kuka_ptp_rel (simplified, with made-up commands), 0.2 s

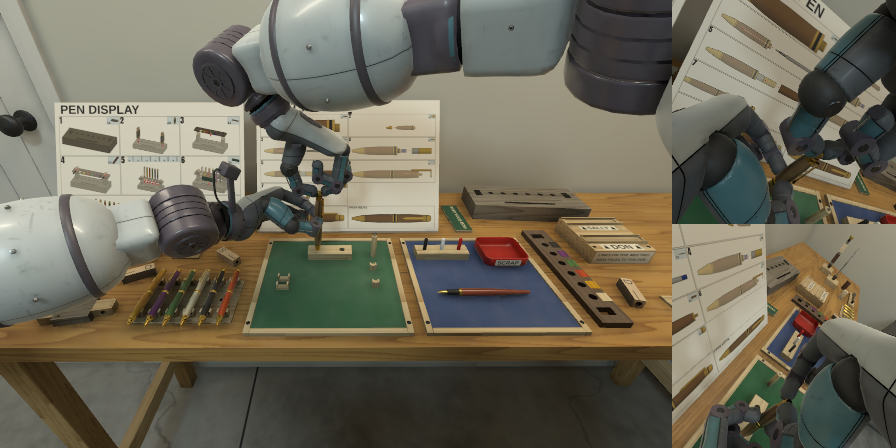R joints 149 7 -110 78 95 -110 145, 802 33 140, 0 0 -100, 13 -99 -1, 0, tips 24 45 133, 28 70 136, 9 56 79. L joints 112 54 -83 111 51 -25 111, 808 31 82, 8 -90 -42, -99 -13 9, 0, tips 25 -43 134, 28 -71 136, 9 -55 79. Torso joints 275. Base. Head 0 32. Camera 268 1 419, 85 0 -53, 0 -100 0

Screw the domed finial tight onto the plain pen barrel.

R: PTP_REL {A1 0.70, A2 -0.92, A3 -1.53, A4 -1.09, A5 2.08, A6 0.25, A7 1.15}
R: GRIP(0.2)
L: PTP_REL {A1 -0.07, A2 0.05, A3 0.01, A4 0.05, A5 -0.08, A6 0.04, A7 0.04}
L: GRIP(0.0)
